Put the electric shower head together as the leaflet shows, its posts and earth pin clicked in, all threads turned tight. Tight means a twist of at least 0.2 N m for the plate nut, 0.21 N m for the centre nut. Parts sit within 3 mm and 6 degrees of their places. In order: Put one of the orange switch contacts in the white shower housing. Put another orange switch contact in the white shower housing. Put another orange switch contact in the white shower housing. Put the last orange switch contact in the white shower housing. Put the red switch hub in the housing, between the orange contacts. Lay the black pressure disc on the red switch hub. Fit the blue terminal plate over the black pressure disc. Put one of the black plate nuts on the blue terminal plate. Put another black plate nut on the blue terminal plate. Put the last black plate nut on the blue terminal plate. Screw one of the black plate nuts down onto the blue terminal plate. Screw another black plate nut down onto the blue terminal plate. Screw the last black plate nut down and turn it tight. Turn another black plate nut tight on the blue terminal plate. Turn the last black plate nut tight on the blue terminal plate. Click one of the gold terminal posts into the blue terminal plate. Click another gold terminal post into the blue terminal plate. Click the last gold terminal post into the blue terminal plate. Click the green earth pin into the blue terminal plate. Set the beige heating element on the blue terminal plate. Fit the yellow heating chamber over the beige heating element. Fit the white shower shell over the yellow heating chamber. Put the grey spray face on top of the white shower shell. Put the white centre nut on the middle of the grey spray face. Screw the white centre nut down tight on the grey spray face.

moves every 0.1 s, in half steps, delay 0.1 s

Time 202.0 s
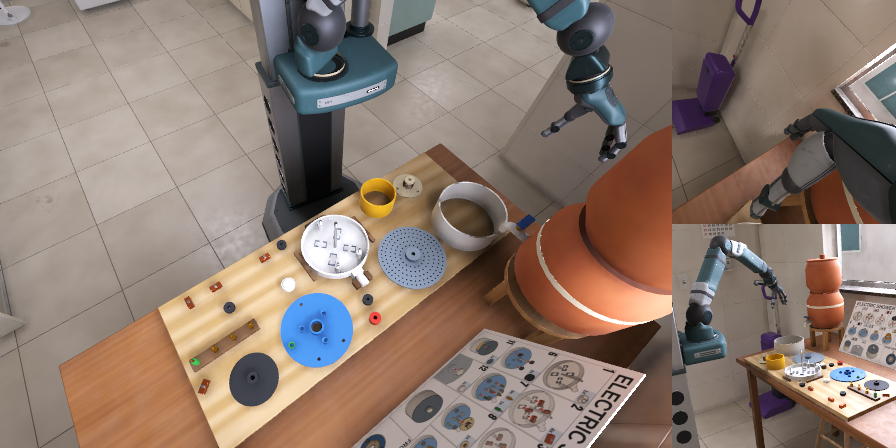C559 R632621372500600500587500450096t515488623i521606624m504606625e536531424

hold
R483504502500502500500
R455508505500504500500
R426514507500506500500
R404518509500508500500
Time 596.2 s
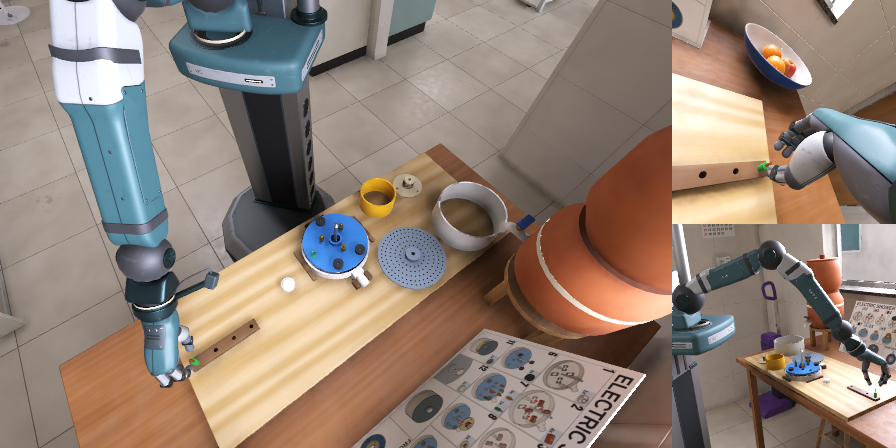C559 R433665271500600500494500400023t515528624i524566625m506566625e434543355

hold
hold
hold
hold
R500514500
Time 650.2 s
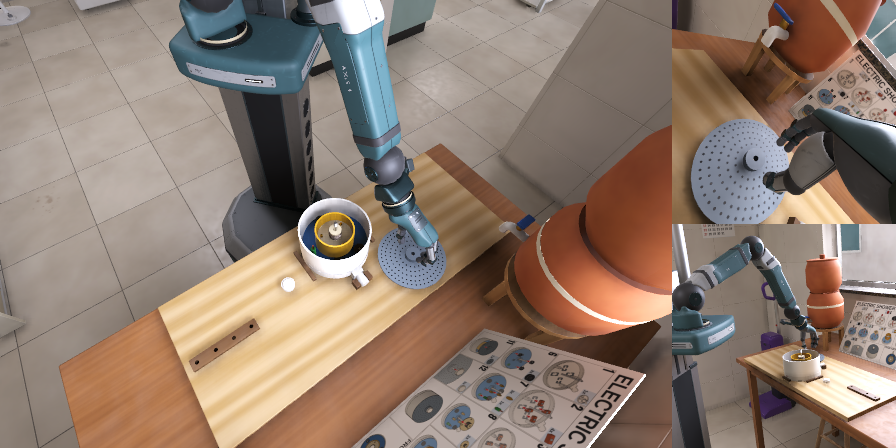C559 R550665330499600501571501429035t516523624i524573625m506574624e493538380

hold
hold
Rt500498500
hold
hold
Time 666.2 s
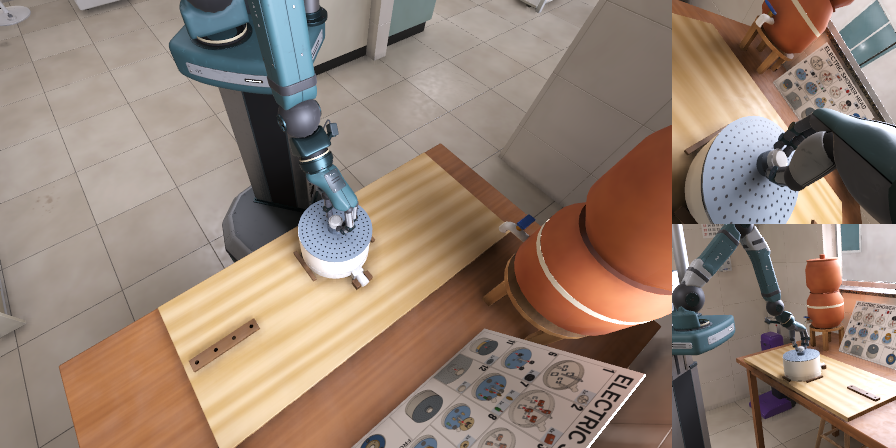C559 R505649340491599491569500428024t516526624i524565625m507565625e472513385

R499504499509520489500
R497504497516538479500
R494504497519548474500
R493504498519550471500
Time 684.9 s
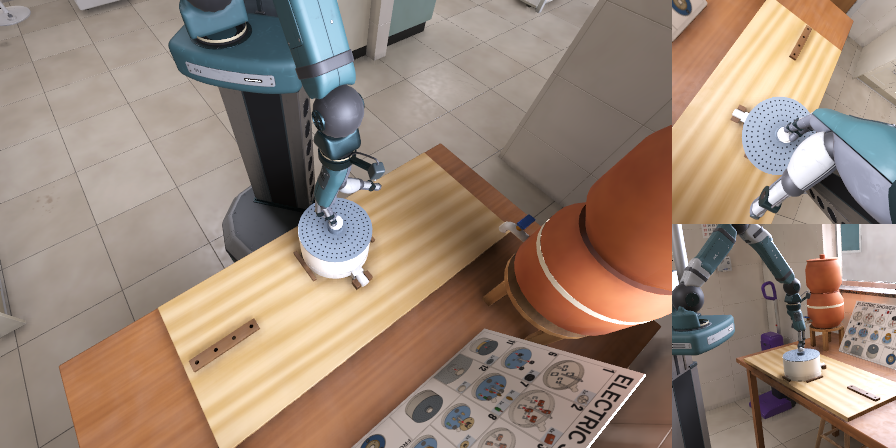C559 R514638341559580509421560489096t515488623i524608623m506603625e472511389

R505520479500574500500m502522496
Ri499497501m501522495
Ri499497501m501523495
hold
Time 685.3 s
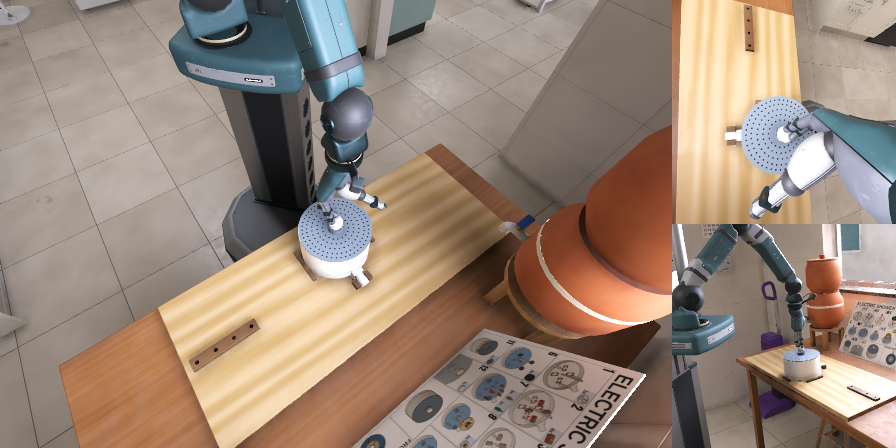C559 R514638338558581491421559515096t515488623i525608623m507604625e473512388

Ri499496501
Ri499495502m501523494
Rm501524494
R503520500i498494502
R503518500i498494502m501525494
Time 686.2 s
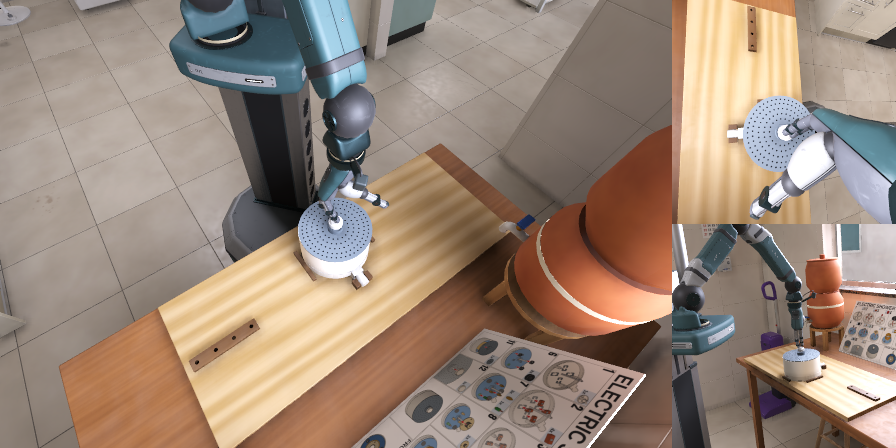C559 R515636339560580498420560504096t515488623i523602625m507617624e472510390

R489506532499386499500i501504499m500511495
R487502529499382499500m499487503
R480500528499382499500m499480506
R473500523499382499500m499483504
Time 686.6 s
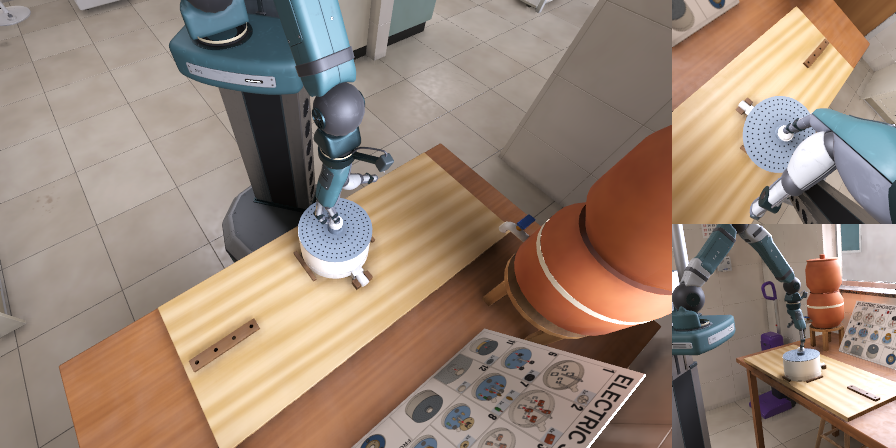C559 R512637347542580543444560443096t515487623i524606624m506619622e471509390

R471500516500380500500m501486503
R471500511500380500500m501489502
R467500503500380500500m501496501
R465500495500382500500m500501500
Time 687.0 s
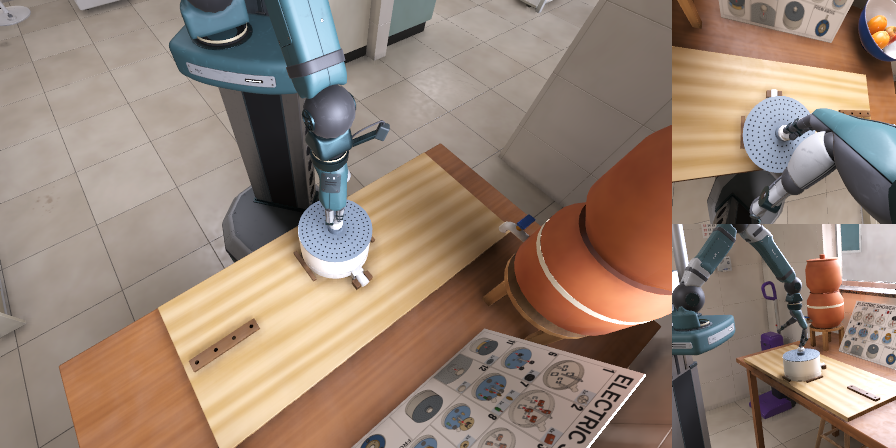C559 R503637350495580560507560420096t515488623i524606624m506604625e469509389

R466500488500382500500
R472500480500380500500
R477502475500380500500
R482500473501382501500
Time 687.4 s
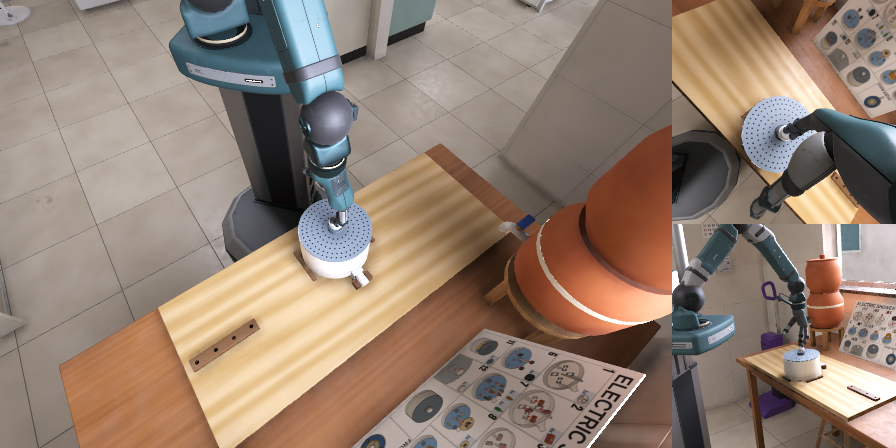C559 R496637345451580534566560454096t515488623i524606624m506606625e469511387

R488500470501382501500
R495500466500382500500
R502502468500380500500
R509500469500380500500
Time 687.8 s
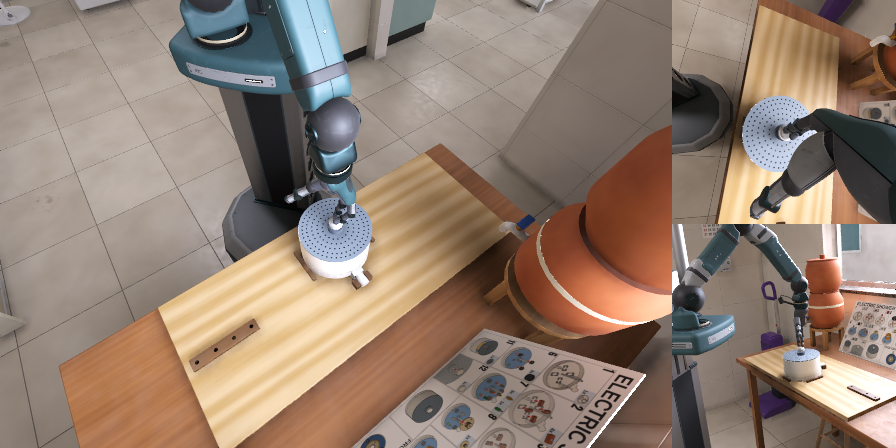C559 R494637337442580485577560520096t515488623i524606624m506606625e471512385

R516500471500380500500
R522500474500382500500
R527500479500382500500
R529502487500390500500
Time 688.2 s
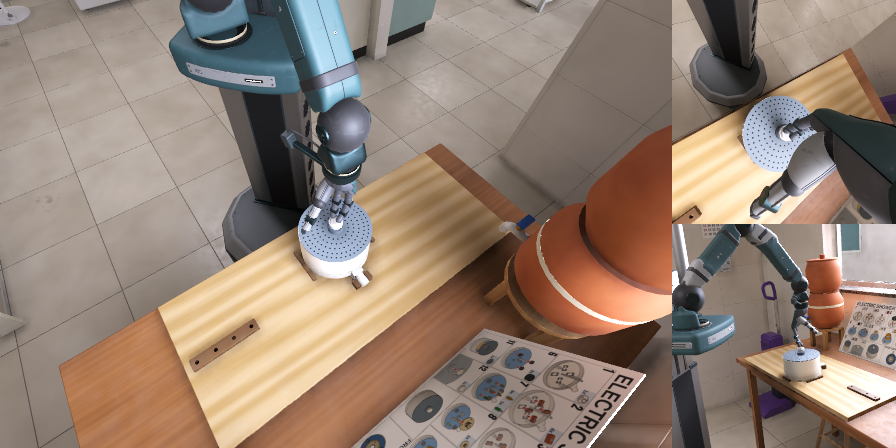C559 R500637330473580446535560572096t515488623i524606624m506606625e472513386

R520514495500428500500
R506524500500480500500
R487522504500544500500
R473520506499592499500m500504500
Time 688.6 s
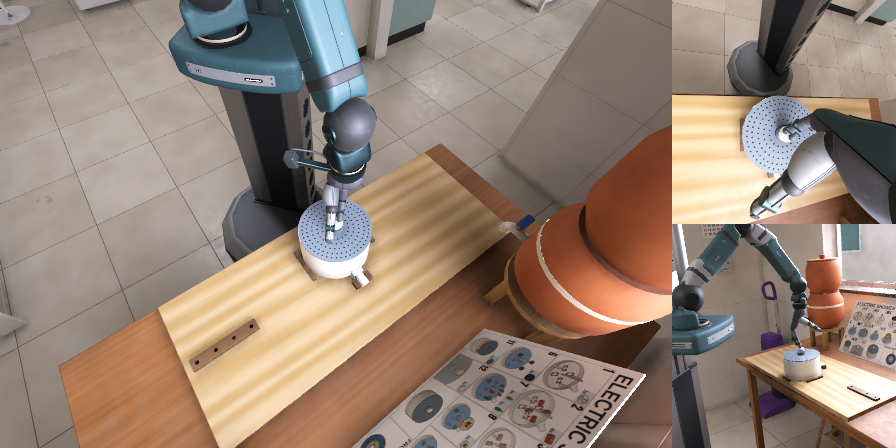C559 R502638330484580443521560578096t515488623i524603625m506603625e474514385

R469520511497616500500
R471518516497622500500i500505498m501506500
R474520522497622500500i500506498m501507500
R480520528497622500500
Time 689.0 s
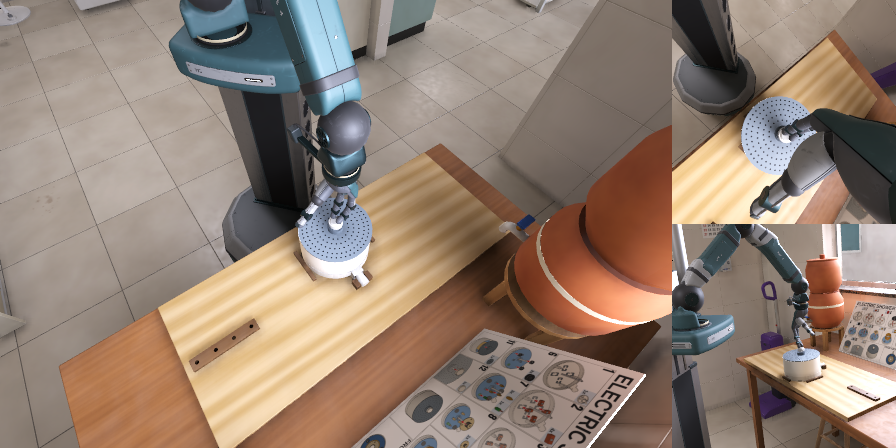C559 R496638335446580473571560536096t515488623i524602626m506603625e472514385

R485520531500622500500i500507497m500508500
R492520532500622500500i499508497m500509500
R502520534501624501500i499508497m500509500
R508518531504624502500i499509497m500511500
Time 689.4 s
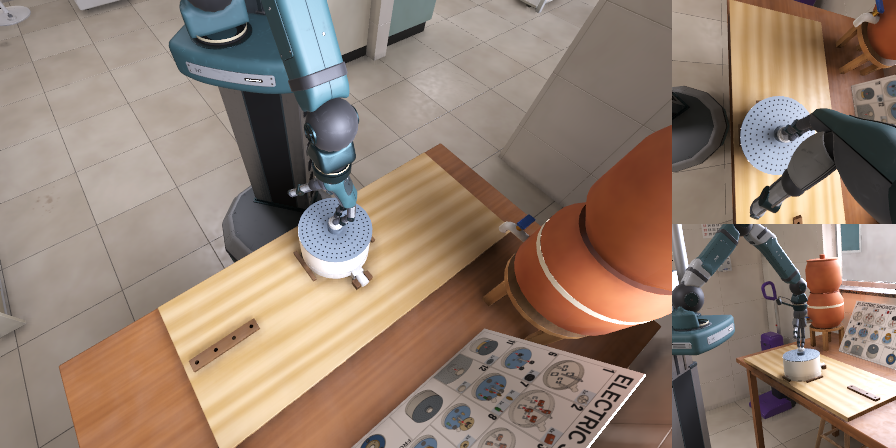C559 R495638344445581522574559468096t515488623i524602626m507602625e470512386

R513518529504622502500i499510496
R521518525506622503500i499510496m500513499
R526518519507622502500i499511496
R529518513507622502500i499510496m500515498
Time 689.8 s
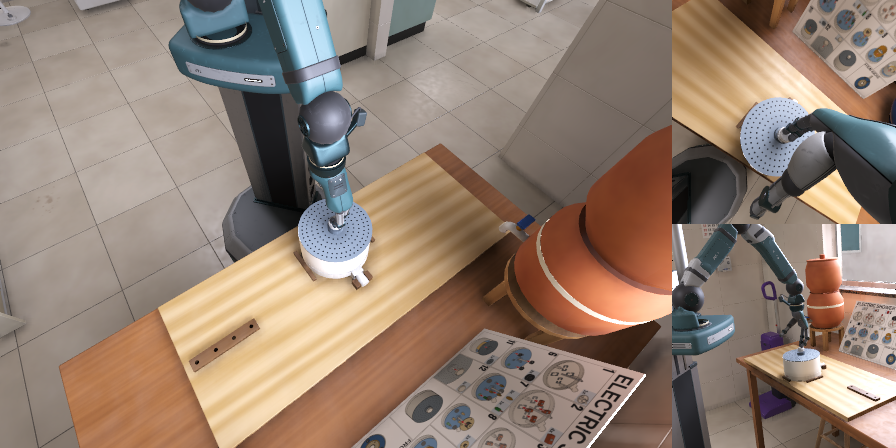C559 R501638349483582555525557422096t515488623i523604625m506602626e469510388

R531520506507622502500
R533520499508622503500m501516497
R531518492508622503500i501501500m501518497
R529518487507622502500i501500500m501519497
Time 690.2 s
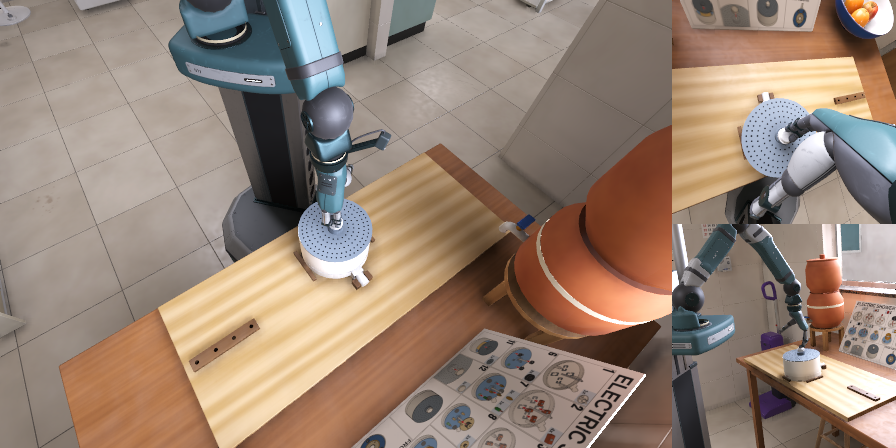C559 R510638348533580549458559431096t515488623i523611622m505602626e470510389

R524520482504622502500i501498501m502519497
R522520476504622502500i501497501m502520496
R515520472503622500500i501496501m502521496
R509520472501614501500i500496502m502521496
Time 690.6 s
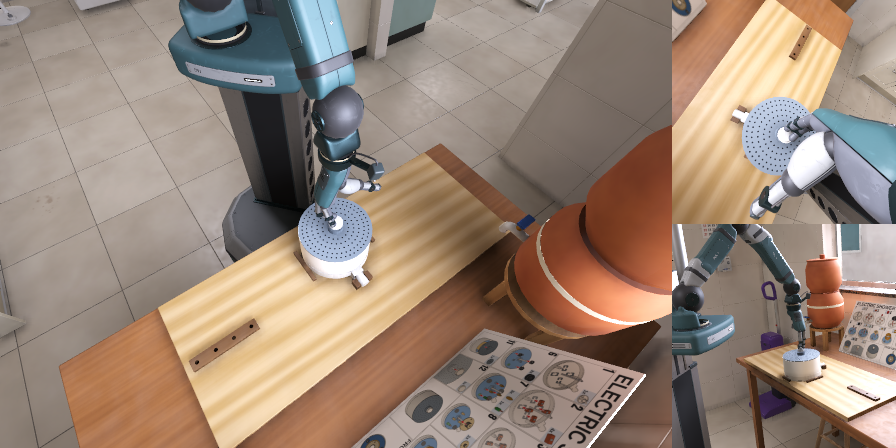C559 R514638341560580509421560489096t515488623i525609623m506603625e472511389

R505520482500572500500i499496502m501521496
R503520492499530499500m501522496
Ri499495502
R504520499i499496501m500523495
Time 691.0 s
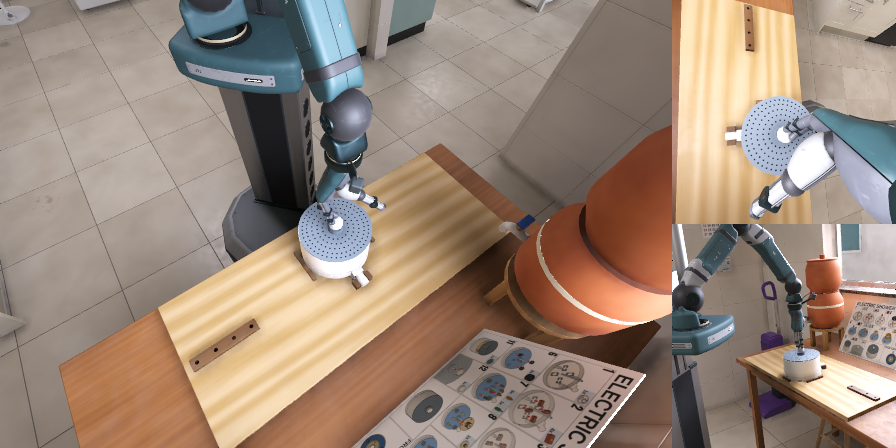C559 R514638338558581490421559515096t515488623i525607624m507604625e473512388

Ri498496501
Rm500524495
Ri500502499
Ri501505498
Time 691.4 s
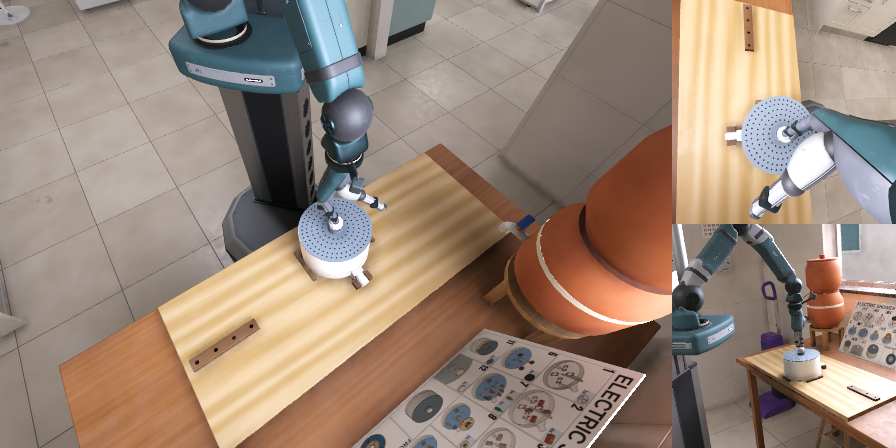C559 R514638338558581491421559515096t515488623i523600626m507605625e473512388

Ri501506498m499523495
R503518500
R503508500m499524494
R503496503497494497500
R501496516497454497500
R497502528497410497500m499517494
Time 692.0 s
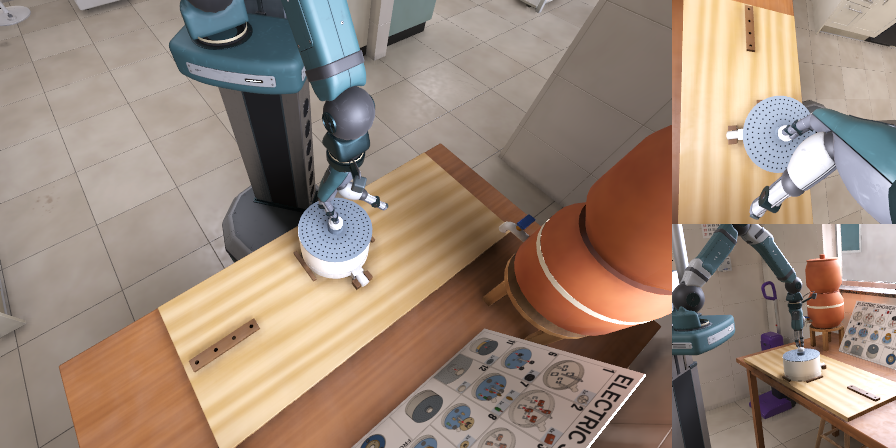C559 R515637338559581494420559510096t515488623i523602625m506615624e473511389

R489506532497386497500m500510496
R487502529499380499500m500487504
R480500528500380500500m501481505
R474498522500382500500m500484504
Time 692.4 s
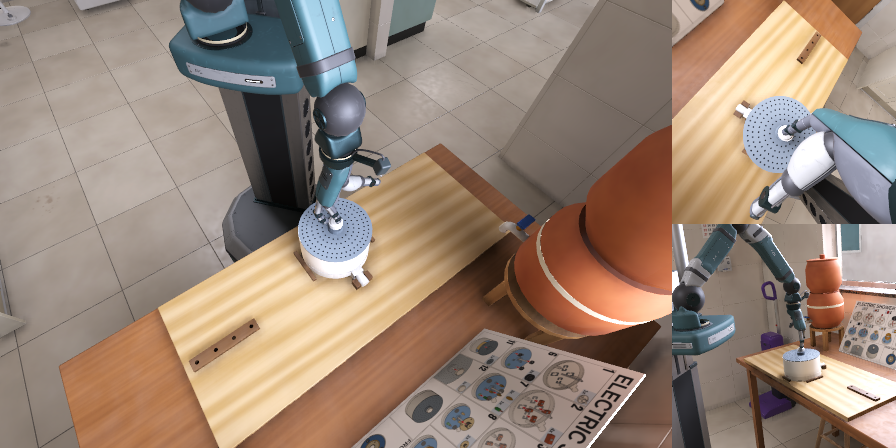C559 R513637347546580539438560449096t515487623i524603625m506621622e471510389

R471498516499382499500m501484503
R469500511499380499500m502488502
R467502503500380500500m501494501
R466502496500382500500m500500501
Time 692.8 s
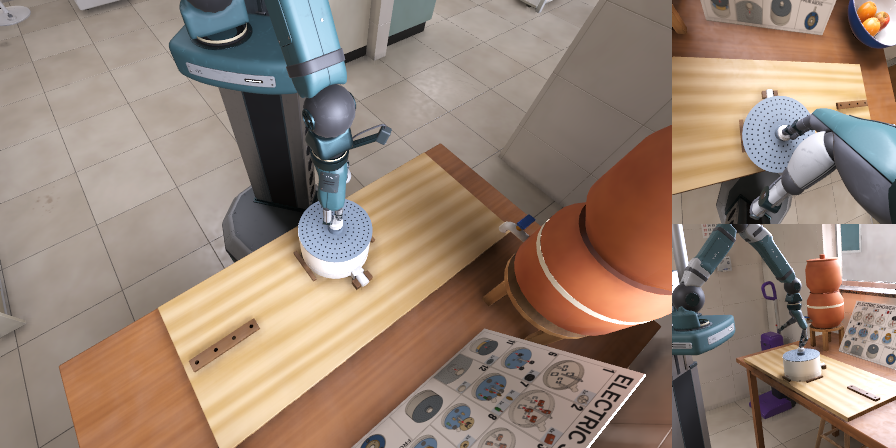C559 R504637350501580560499560420096t515488623i524603625m506604625e469510388

R469500488500382500500m500502500
R471500481500380500500
R477500475501380501500
R481500471501382501500
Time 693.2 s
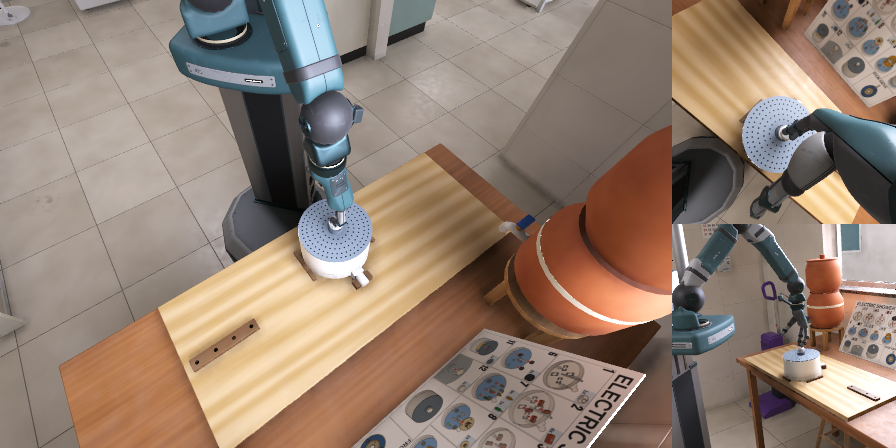C559 R496637347455580539560560447096t515488623i524603625m506606625e469511387

R487500469500382500500
R495500466500382500500
R502500468500382500500
R509500469500382500500
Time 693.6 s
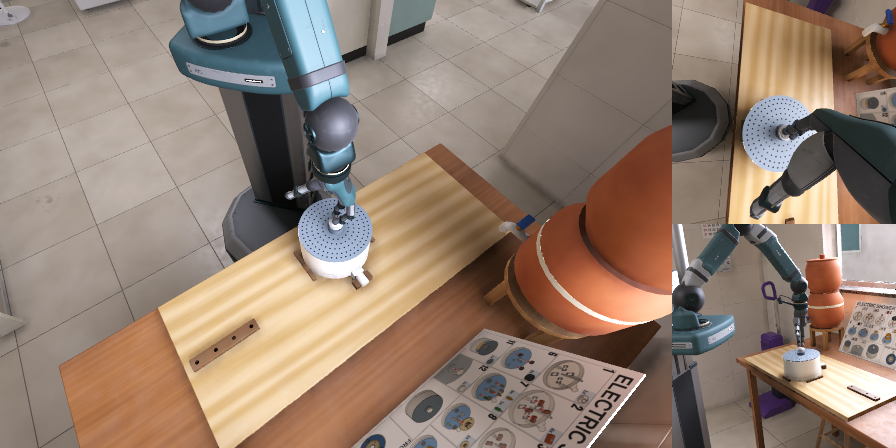C559 R494637338440580492579560511096t515488623i524603625m506606625e471513385

R516500471500380500500
R523500475500380500500
R527500479500380500500
R529502487500390500500
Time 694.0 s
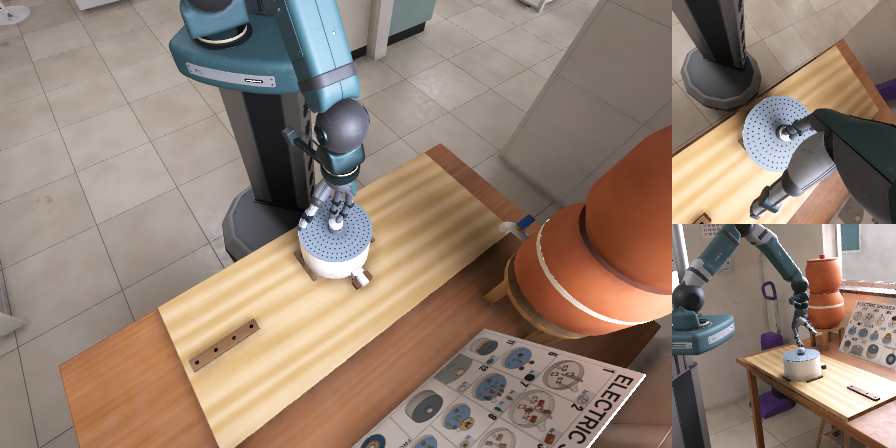C559 R499637331468580449542560568096t515488623i524603625m506606625e472513386

R520514495500430500500
R506526500500480500500
R487522501500542500500m500502500
R474520505500592500500
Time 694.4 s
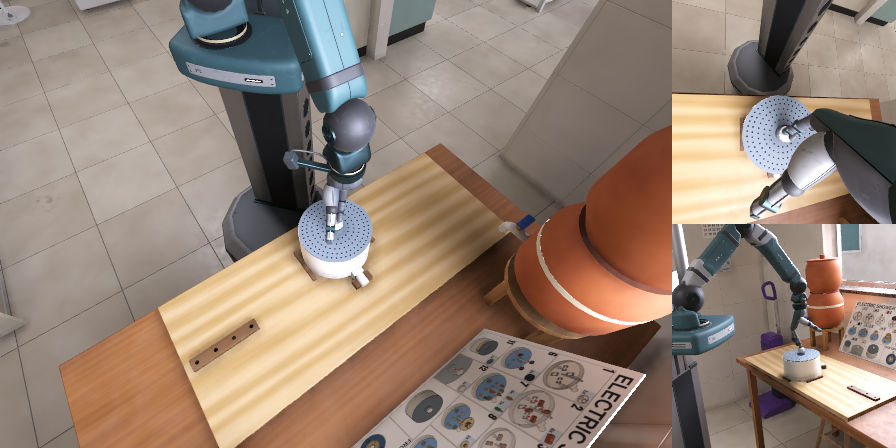C559 R503639330488580441515560579096t515488623i523601626m506602625e474514385

R469518511499618499500i501507498m500507500
R470518518497622500500i501508497
R475518523497622500500i500509497m500508500
R480520528499622499500i500509497m500509500
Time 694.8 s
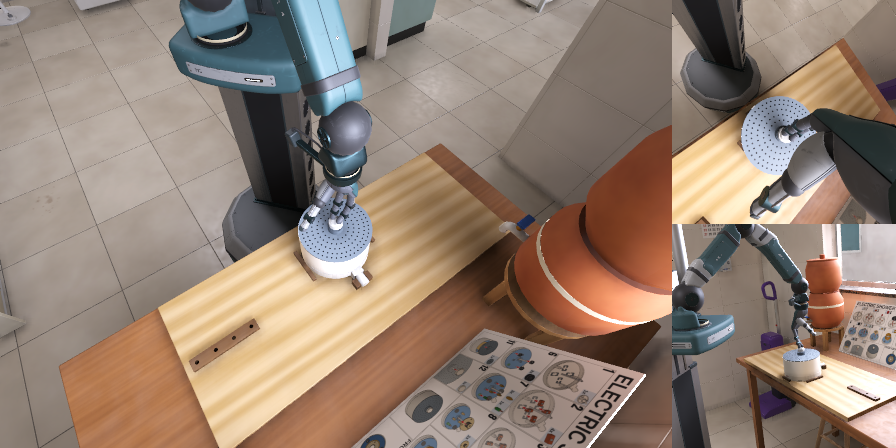C559 R496638334449580468567560544096t515488623i524601626m506602625e472514384

R485520531500622500500i500510496
R494520534500622500500i500511496m500510500
R502520534501622501500i500511496m500510500
R508518531504622502500i500512495m500512500
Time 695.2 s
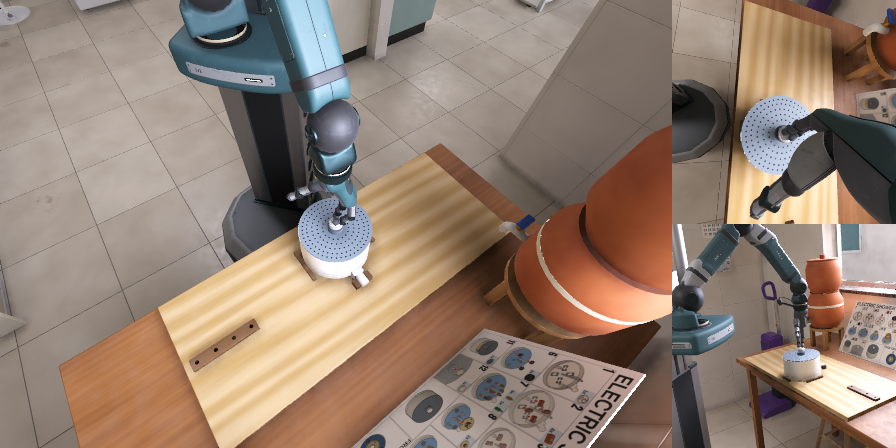C559 R495639343443581516577559476096t515488623i524602626m507602625e470512386

R515520527504622502500i500513495
R521520525506622503500i500512495m499513499
R526520519507622502500m499515498
R529520513508622503500i500511495m499516497
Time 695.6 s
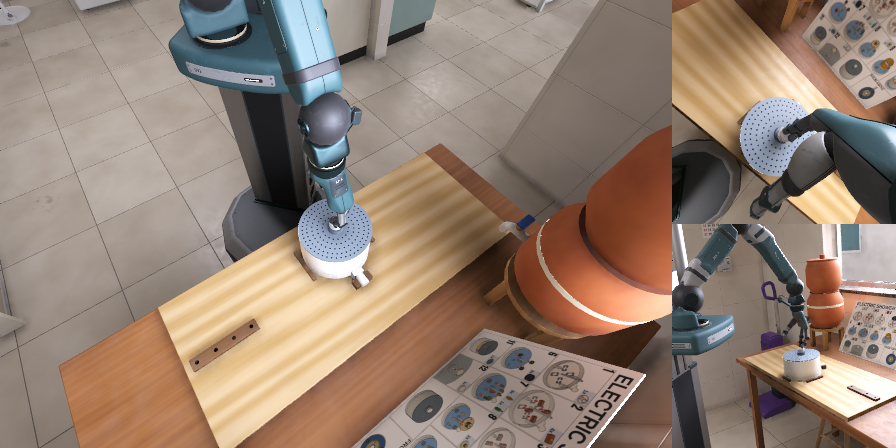C559 R500639349477582552534557425096t515488623i523605625m507602626e469510387

R531520506508622503500m500517497
R531518501508622503500i500504498m500518497
R531518495507622502500i500499500m501520497
R527518488507622502500i500496502m501521497
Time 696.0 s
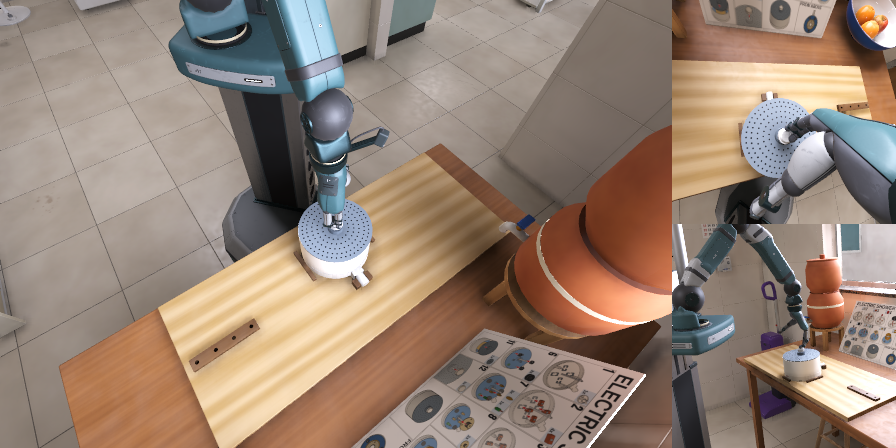C559 R509639348528581552466559427096t515488623i523611622m505601626e470510389

R524520482506622503500i501496502m502521496
R522520476504622502500i501497501m502522496
R515520472503622500500m502522496
R509522472501612501500i500497501m502522496
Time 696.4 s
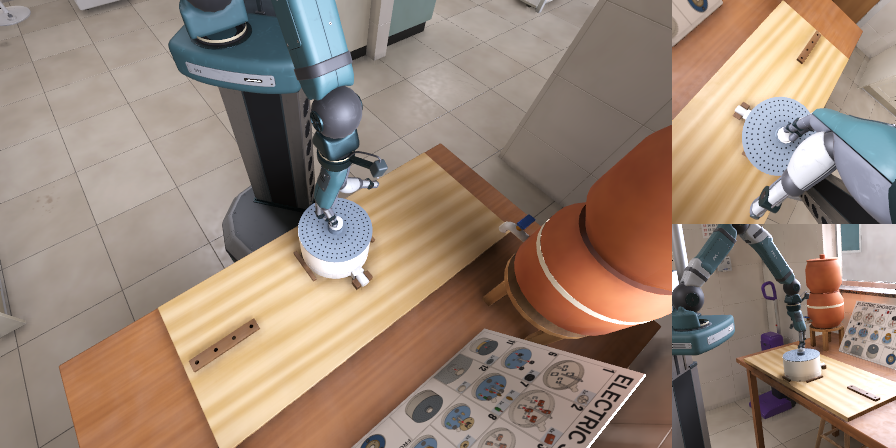C559 R514638342559580515423560480096t515488623i525607624m506603625e472511388

R505522482500572500500m501523495
R504520493499530499500i498499500m501524495
Ri498500500
Ri499503499m500524495
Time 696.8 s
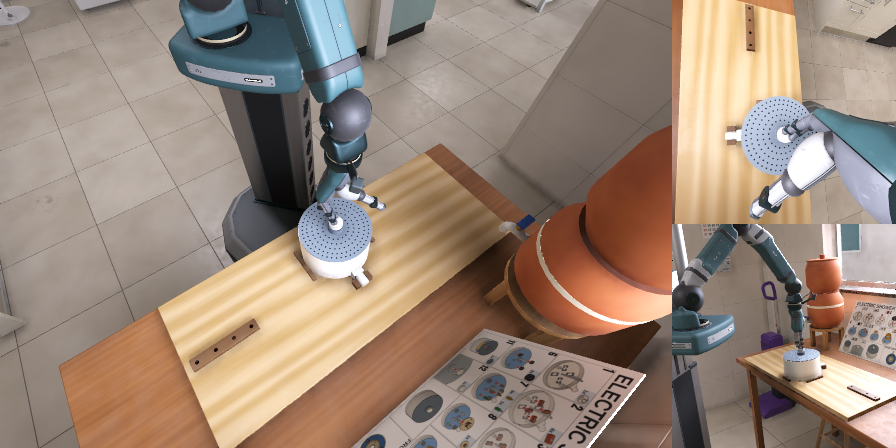C559 R514638338558581491421559515096t515488623i524601626m507604625e473512388

Rm500524494
Ri500503499
Rm499524494
hold
Rm499525494
R503516500
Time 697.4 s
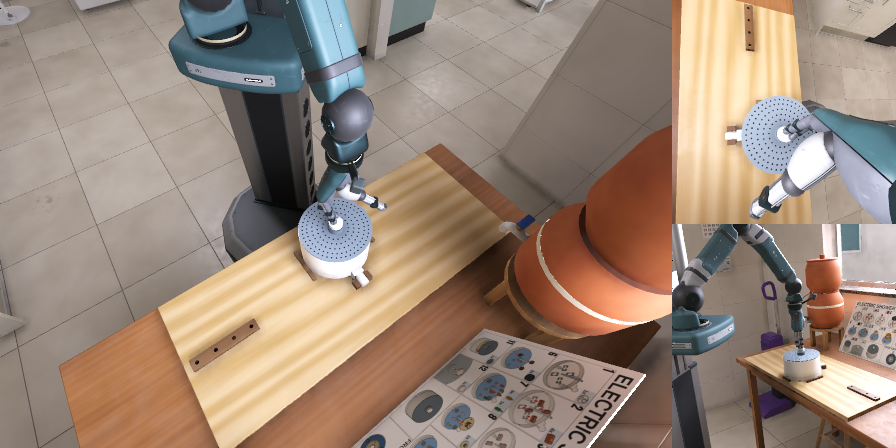C559 R514638338558581491421559515096t515488623i523605625m507605625e473512388

R503502500
R501496507497482497500m499524493
R498500518497440497500
R494504528497406497500m499516494
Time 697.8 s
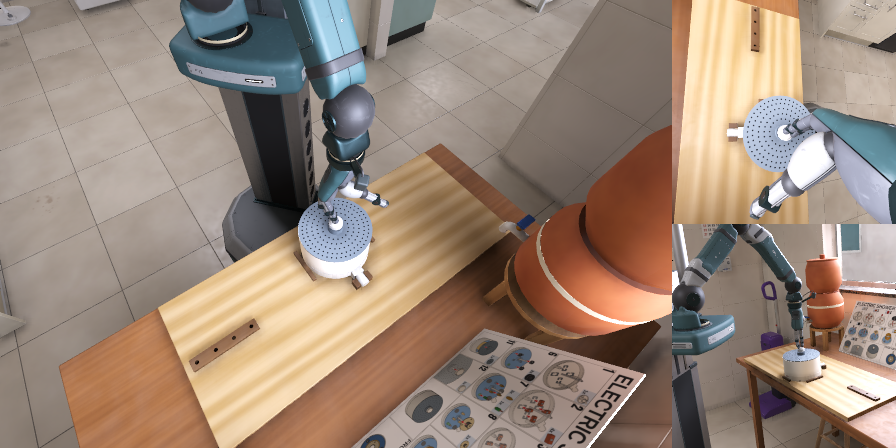C559 R515637340560580502420560499096t515488623i523605625m506623622e472511389

R491504531497392497500m500495501
R487500529499390499500m500482505
R480500525500390500500m501481505
R476498518500390500500m501485503
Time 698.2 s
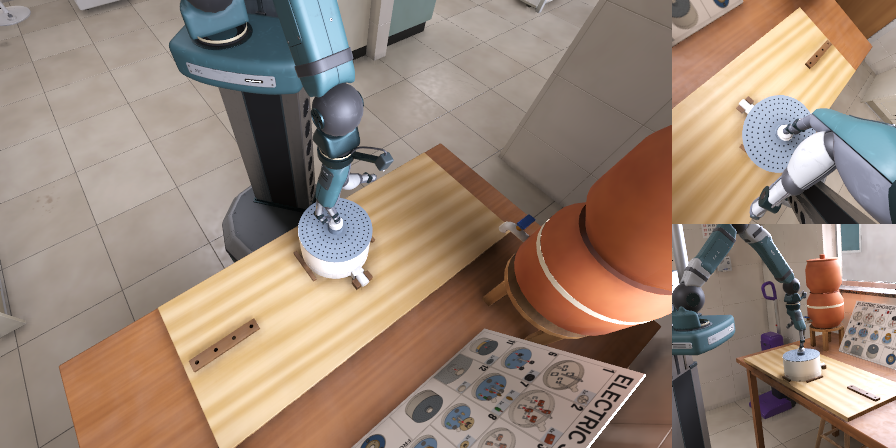C559 R511638348542580544445560442096t515487623i523605625m505618622e471510389

R476498515500390500500m502485503
R474500511500390500500m502491502
R470502504500390500500m500499501
R466500496500390500500
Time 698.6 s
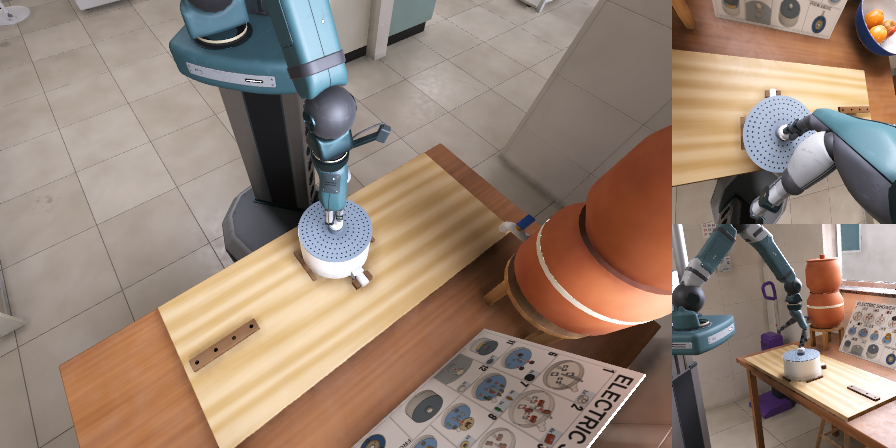C559 R504637350498580560503560420096t515488623i523605625m507604626e469510388

R469500491500390500500m500502500
R473500487500390500500
R476502481500390500500
R482508481500410500500
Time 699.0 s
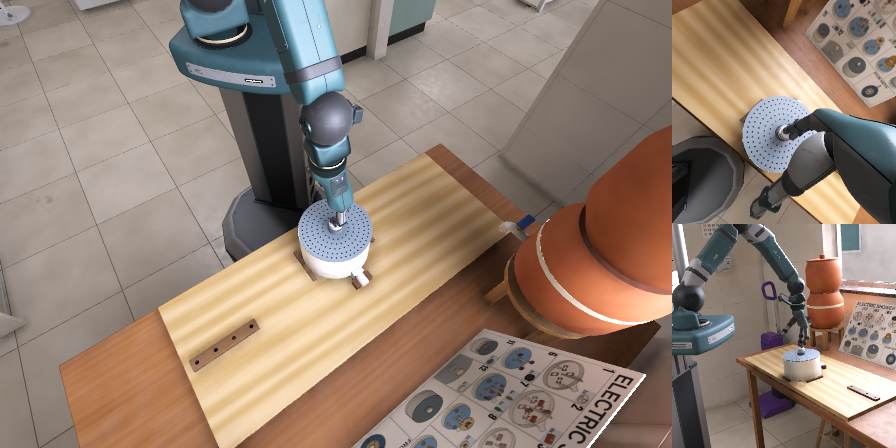C559 R497637347456580540559560446096t515488623i523605625m507606626e469511387

R489520488500452500500
R499524501500506500500
R507522516501560501500m499504500
R514520523504596502500i500504499m499506499
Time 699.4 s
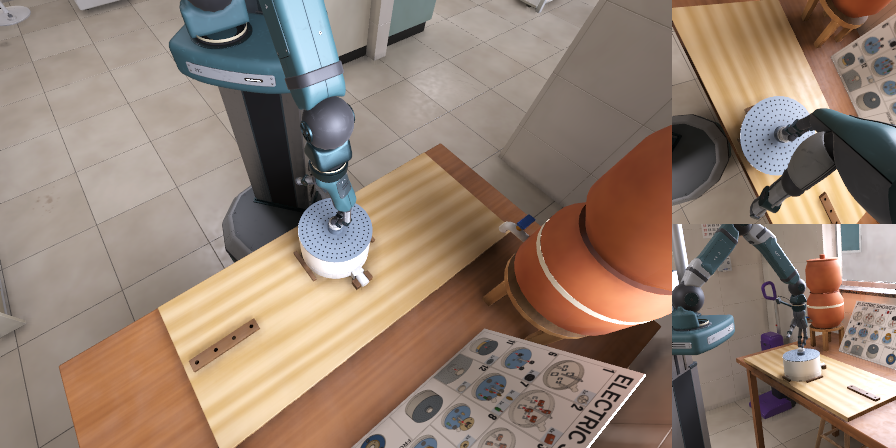C559 R497639346455582537562558447096t515488623i524601626m507601626e470511386

R519518523507610502500i500506498m499507499
R524518519507614502500i500508497m499509499
R527516513508614503500i500510497
R530516508508614503500i501510496m500510499
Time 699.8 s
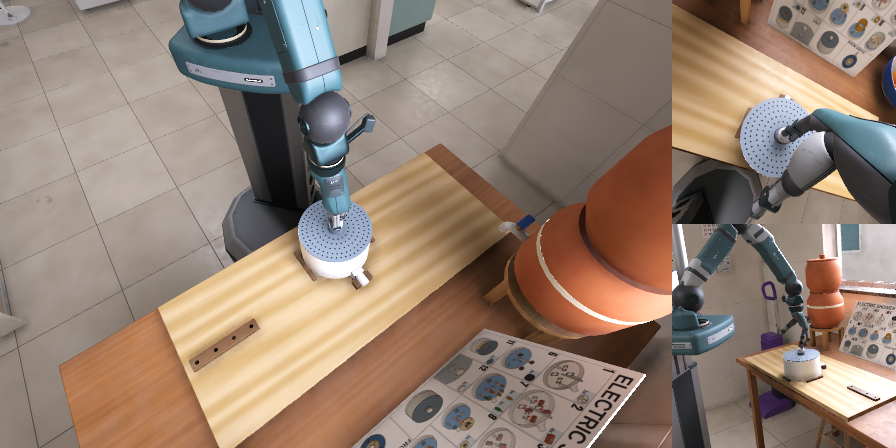C559 R504639349497582558507558419096t515488623i523601626m506602625e470510388

R530518502508612503500i501511496m500511500
R528518495507612502500i502512496m501512500
R526518489507612502500i502512496
R526520484506612503500m502513499
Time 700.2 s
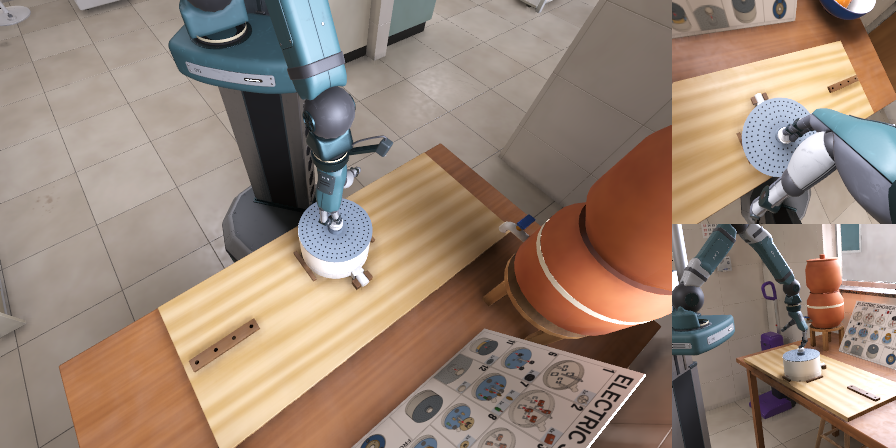C559 R511639347541580543448560439096t515488623i523604625m505603625e471510389

R522522479506612503500i502510496m502513499
R516522473504614502500i502510495m502514498
R511522473501612501500
R505522476500592500500m501514498
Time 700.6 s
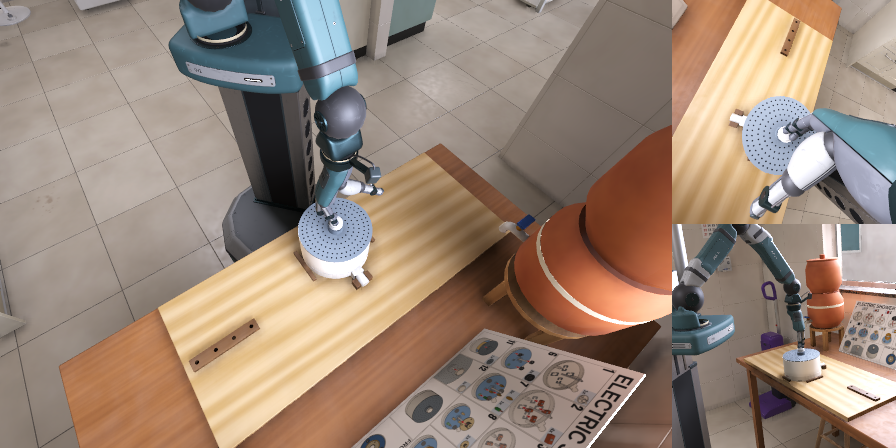C559 R515638340560580503420560497096t515488623i524606624m507604625e473511388

R503522486500550500500m501515498
hold
R503522500497504497500i500509496
Rm500516498
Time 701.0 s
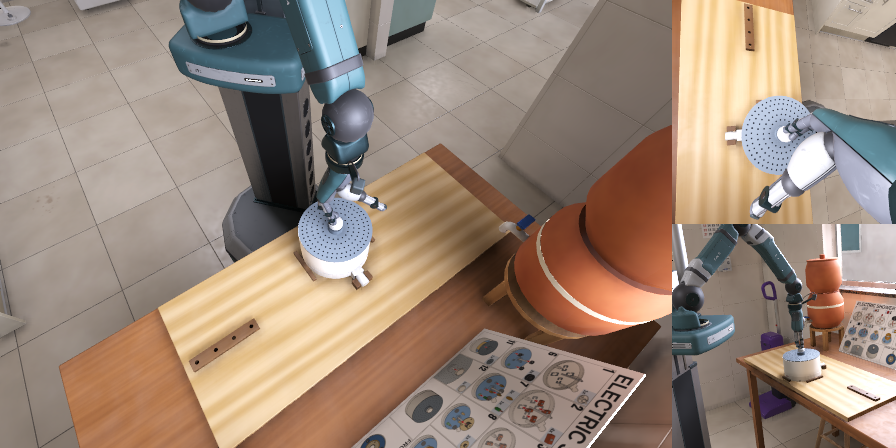C559 R515639338558581491421559515096t515488623i525606624m507604625e473512388

hold
Rm500517497
Ri499506497
R503514500i499502499m500519497
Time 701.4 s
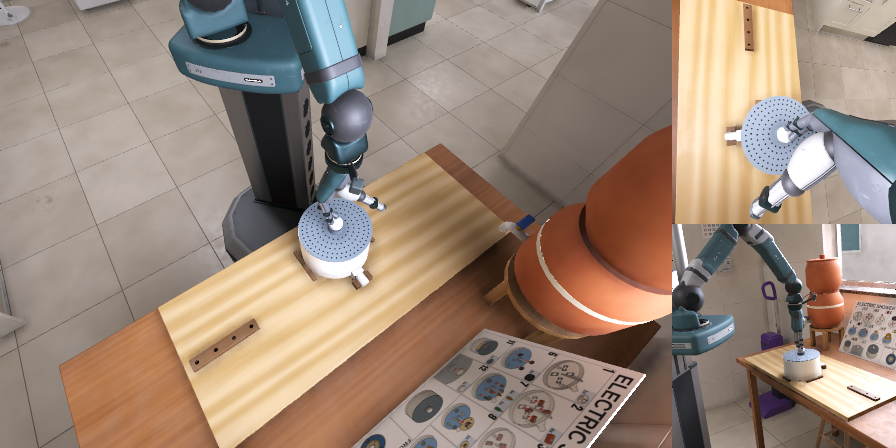C559 R514639338558581491421559515096t515488623i524611622m507603626e473512388

R503500500i499501500m500520497
R506494506497480497500i500501500m500520496
R501498518497436497500i500497501
R495502530497400497500i500495502
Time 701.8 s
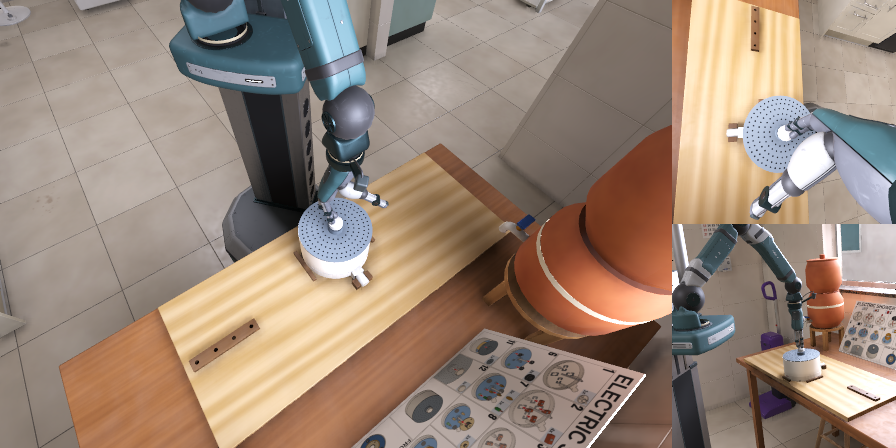C559 R515637340560580502420560499096t515488623i524610623m507613625e473511389

R489504532499386499500i500496501m500510496
R484506529499384499500m500508497
R477506525499384499500m500505498
R471504522499382499500m501504499
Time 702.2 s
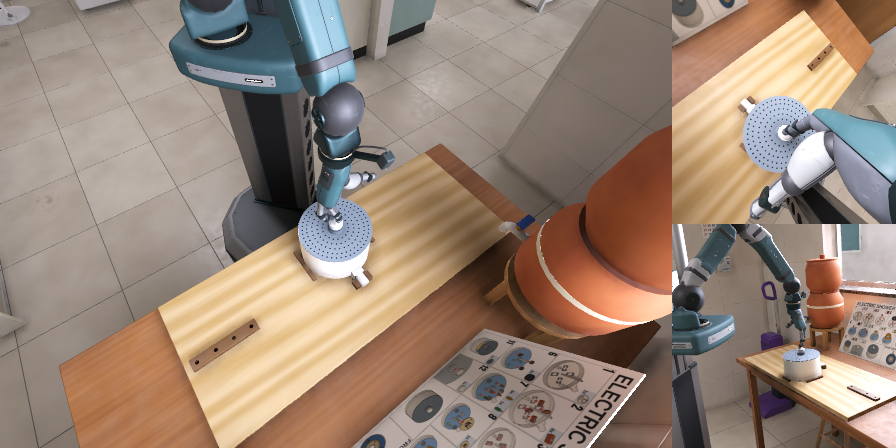C559 R511637348539580546448560440096t515488623i523602625m506613624e471510389

R470504515500382500500m501503499
R469504508500384500500m501502499
R467504501500384500500m501501500
R473510495500404500500m502501500
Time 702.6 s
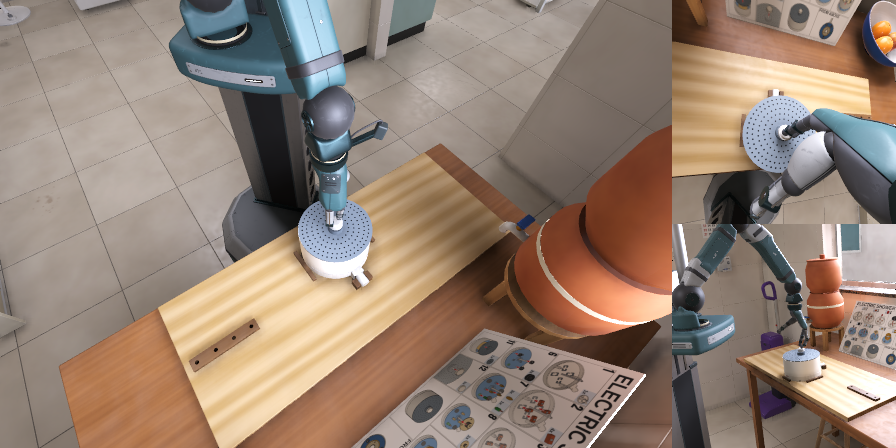C559 R503637350492580559511560421096t515488623i523602626m506612624e469510388

R485522495500448500500m501500500
R501528501501506501500m502501500
R517524509504564502500
R527520513504602502500
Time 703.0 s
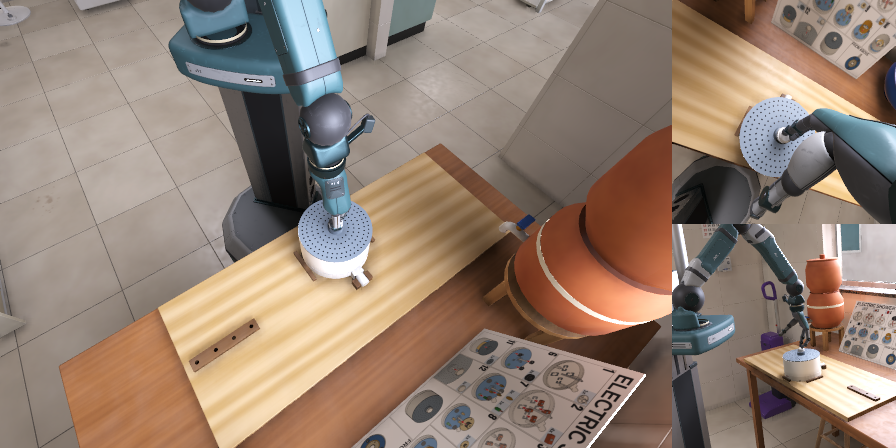C559 R503639349492581558514558420096t515488623i523601626m506602624e470511387

R531518509506616503500i501506498m502509500
R534518501507618502500i501507498m502510500
R533518494507618502500i501507497m502511500
R527520488507616502500i502508497m502511500
